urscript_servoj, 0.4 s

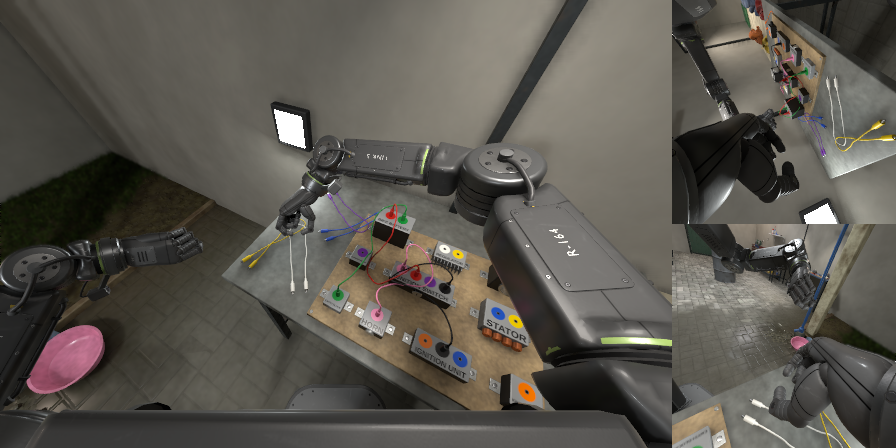R joints 90 9 -103 70 -41 64 137, 449 93 195, -42 -5 -91, -12 99 0, 7, tips 14 25 91, 15 54 91, 5 37 63, -8 34 56, -18 32 50. L joints -26 50 33 123 -73 59 60, 420 320 218, 85 -16 -50, 18 98 -1, 7, tips 14 -26 91, 15 -53 92, 5 -36 62, -8 -34 55, -18 -33 50. Torso joints 821. Base. Head 0 50. Camera 130 2 622, 64 0 -77, 0 -100 0
servoj([1.5727, 0.1512, -1.7985, 1.2153, -0.7176, 1.1244, 2.3882]) # right
rq_move(231) # right
set_thumb([0.014, 0.025, 0.091]) # right
set_index([0.015, 0.054, 0.091]) # right
set_middle([0.005, 0.037, 0.063]) # right
set_ring([-0.008, 0.034, 0.056]) # right
set_little([-0.018, 0.032, 0.050]) # right
servoj([-0.4575, 0.8762, 0.5695, 2.1555, -1.2778, 1.0374, 1.0498]) # left
rq_move(234) # left
set_thumb([0.014, -0.026, 0.091]) # left
set_index([0.015, -0.053, 0.092]) # left
set_middle([0.005, -0.036, 0.062]) # left
set_ring([-0.008, -0.034, 0.055]) # left
set_little([-0.018, -0.033, 0.050]) # left
set_torso([0.821])
set_base([0.000, 0.000, 0.0000])
set_head([0.0010, 0.8734])

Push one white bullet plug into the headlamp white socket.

servoj([1.3567, 0.0746, -1.8585, 1.0300, -0.7771, 1.0559, 2.2134]) # right
rq_move(232) # right
set_thumb([0.014, 0.026, 0.090]) # right
set_index([0.014, 0.054, 0.091]) # right
set_middle([0.005, 0.037, 0.062]) # right
set_ring([-0.009, 0.034, 0.055]) # right
set_little([-0.017, 0.032, 0.050]) # right
rq_move(235) # left
set_thumb([0.014, -0.025, 0.091]) # left
set_index([0.014, -0.053, 0.092]) # left
set_middle([0.006, -0.036, 0.062]) # left
set_little([-0.018, -0.033, 0.049]) # left
set_base([0.000, 0.000, 0.0001])
set_head([-0.0015, 0.8737])
